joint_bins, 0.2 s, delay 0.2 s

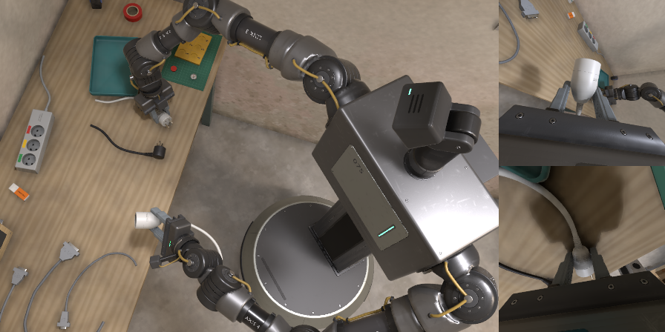R joints 46 69 -85 68 -54 14 166, 354 -581 22, -5 26 -96, -98 -20 0, 32. L joints 56 -3 -83 71 -23 -13 -67, 528 -248 190, 23 -84 -50, -44 -54 71, 42. Torso joints 896. Camera 605 97 1617, -25 -24 -94, -87 48 10

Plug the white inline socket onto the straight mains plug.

139 137 132 155 115 108 122 0 128 128 128 127 128 128 128 73 128
